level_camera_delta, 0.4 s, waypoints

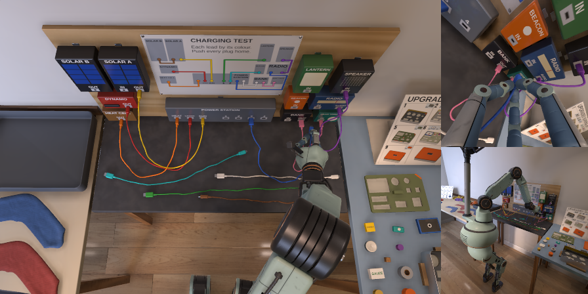R 307 940 393, 19 45 87, 90 -43 2, 4, tips 0 -9 146, 10 5 147, -8 5 146. Base. Camera 1877, 1 94 35, 100 -1 0

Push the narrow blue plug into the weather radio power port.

R529502546503480498496t500508496i488493493m510494494
